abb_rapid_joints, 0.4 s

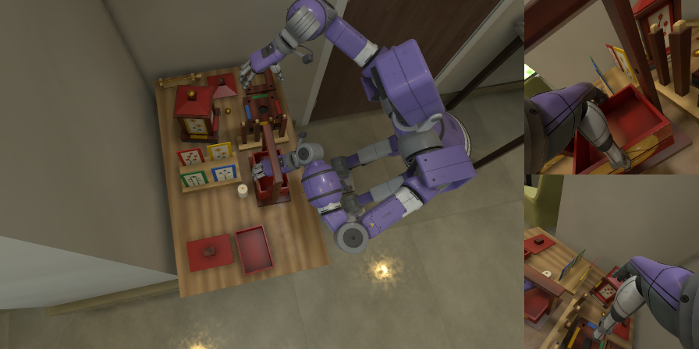R joints 145 46 -66 98 -100 103 -132, 537 -195 1145, 0 0 -100, 100 0 0, 96, tips 15 -12 123, 21 106 124, 4 106 125, -13 107 122. L joints 110 28 -79 113 41 -87 79, 545 -4 859, 7 -6 -100, -100 7 -7, 96, tips 15 15 121, 21 -107 122, 4 -104 126, -13 -104 123. Torso joints 305. Base. Camera 691 405 1997, -10 -33 -94, -98 21 3
T_ROB_R: MoveAbsJ [145.2,46.5,-66.3,97.9,-99.6,103.0,-132.0], vmax, fine, tool0;
T_ROB_R: g_MoveTo 96.0;
T_ROB_R: Set_thumb [14.9,-12.0,123.1];
T_ROB_R: Set_index [21.1,105.6,124.2];
T_ROB_R: Set_middle [3.9,106.3,125.3];
T_ROB_R: Set_ring [-12.5,106.7,121.6];
T_ROB_L: MoveAbsJ [110.2,27.5,-79.2,113.2,40.5,-87.3,78.7], vmax, fine, tool0;
T_ROB_L: g_MoveTo 96.0;
T_ROB_L: Set_thumb [15.1,15.4,120.6];
T_ROB_L: Set_index [21.0,-106.9,122.2];
T_ROB_L: Set_middle [4.0,-103.8,126.5];
T_ROB_L: Set_ring [-12.6,-103.8,122.6];
Set_torso [305.0];
Set_base [0.0,0.0,0.0];

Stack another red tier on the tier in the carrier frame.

T_ROB_L: MoveAbsJ [109.3,27.4,-79.7,112.9,39.3,-87.0,79.3], vmax, fine, tool0;
T_ROB_L: g_MoveTo 90.4;
T_ROB_L: Set_thumb [11.3,-0.1,123.5];
T_ROB_L: Set_index [20.9,-100.4,124.1];
T_ROB_L: Set_middle [5.0,-87.2,127.2];
T_ROB_L: Set_ring [-12.7,-96.9,123.9];
